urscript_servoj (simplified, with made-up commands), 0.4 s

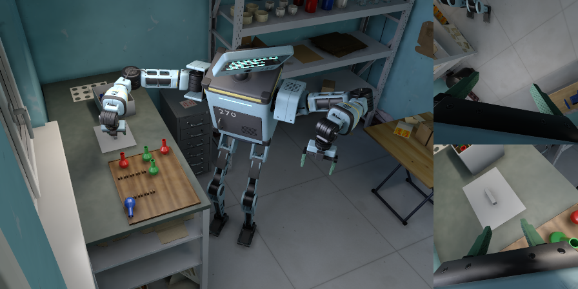R joints 126 67 -110 86 90 -116 -10, 405 -536 147, -50 -24 -83, -44 90 0, 62. L joints 21 111 12 112 113 -90 25, 379 456 262, 0 0 -100, 0 100 0, 110. Torso joints 438. Base. Camera 1674 485 1376, -72 -27 -64, -38 93 3
right: servoj([2.2020, 1.1750, -1.9196, 1.5007, 1.5746, -2.0177, -0.1660])
right: rq_move(111)
left: servoj([0.3638, 1.9369, 0.2069, 1.9613, 1.9694, -1.5780, 0.4371])
left: rq_move(0)
set_torso([0.438])
set_base([0.000, 0.000, 0.0000])

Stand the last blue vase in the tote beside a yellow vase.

right: servoj([2.2350, 0.9895, -2.0435, 1.3751, 1.6122, -1.9735, -0.2528])
right: rq_move(104)
left: servoj([0.3617, 1.9352, 0.2052, 1.9634, 1.9684, -1.5765, 0.4383])
set_torso([0.439])
set_base([0.000, 0.000, 0.0002])
